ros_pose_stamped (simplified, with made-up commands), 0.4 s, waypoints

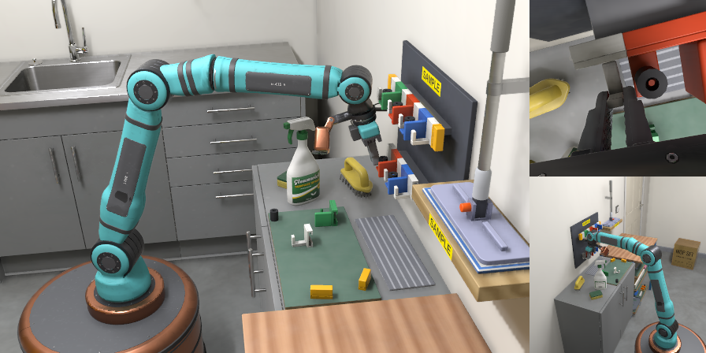R 834 -229 992, 26 -1 -97, -5 -100 0, 13. Base. Camera 384 -1684 1730, 9 88 -46, 99 -12 -5
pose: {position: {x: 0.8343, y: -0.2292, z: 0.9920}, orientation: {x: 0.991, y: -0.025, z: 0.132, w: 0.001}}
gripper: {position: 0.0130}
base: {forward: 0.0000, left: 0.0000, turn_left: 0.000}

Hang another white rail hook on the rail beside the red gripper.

pose: {position: {x: 0.8252, y: -0.2278, z: 0.9913}, orientation: {x: 0.991, y: -0.026, z: 0.132, w: 0.001}}
gripper: {position: 0.0280}
base: {forward: 0.0000, left: -0.0002, turn_left: 0.000}
